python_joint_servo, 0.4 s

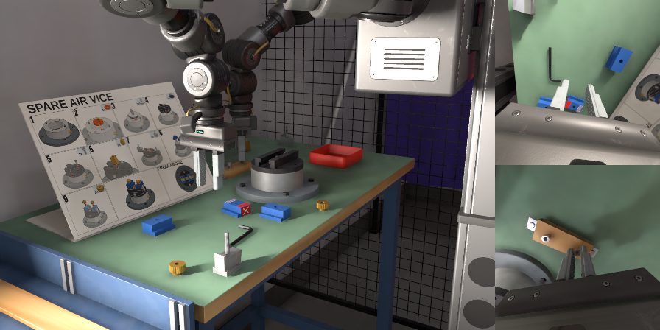R joints 92 11 -128 82 -53 7 -51, 555 -149 43, 0 0 -100, 55 -83 0, 12. L joints 96 40 -119 128 -67 -12 -101, 395 270 107, 1 0 -100, 99 -10 1, 32. Torso joints 836. Base. Camera -156 1120 427, 46 -84 -27, -88 -47 -2
right.servo_j([1.603, 0.190, -2.235, 1.430, -0.924, 0.119, -0.889])
right.gripper.move(0.012)
left.servo_j([1.674, 0.694, -2.082, 2.234, -1.167, -0.210, -1.766])
left.gripper.move(0.032)
torso.move(0.836)
base.move(0.000, 0.000, 0.000)

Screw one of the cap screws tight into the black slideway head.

right.servo_j([1.669, 0.205, -2.227, 1.497, -0.944, 0.141, -0.940])
right.gripper.move(0.000)
left.servo_j([1.674, 0.695, -2.082, 2.237, -1.167, -0.211, -1.764])
